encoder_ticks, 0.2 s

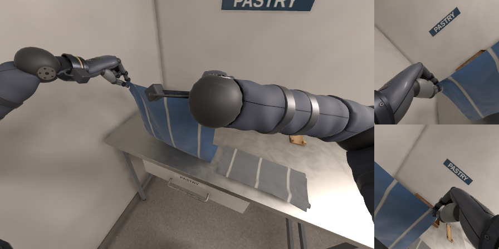R joints 96 12 -72 119 32 -113 84, 502 29 1235, 53 0 -85, 85 0 53, 0, tips 11 41 125, 17 51 126, 6 45 62, -10 43 56, -22 41 51. L joints 73 79 -49 114 79 -46 18, 566 320 1234, 50 -19 -85, -79 30 -53, 0, tips 16 -43 124, 17 -52 126, 6 -45 63, -10 -43 56, -22 -42 51. Torso joints 728. Base. Head 11 40. Camera 134 17 1449, 75 15 -64, 20 -98 0
3136,2182,1229,3404,2409,757,2999,0,11,41,125,17,51,126,6,45,62,-10,43,56,-22,41,51,2876,2951,1492,3341,2946,1521,2251,0,16,-43,124,17,-52,126,6,-45,63,-10,-43,56,-22,-42,51,728,0,0,2048,2178,2504

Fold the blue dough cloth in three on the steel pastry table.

3135,2181,1228,3406,2409,754,3001,0,19,73,109,23,19,109,7,44,63,-11,42,57,-21,41,52,2871,2957,1491,3345,2947,1527,2251,0,19,-71,109,23,-22,109,6,-45,63,-11,-43,56,-21,-41,51,728,0,0,2048,2177,2504
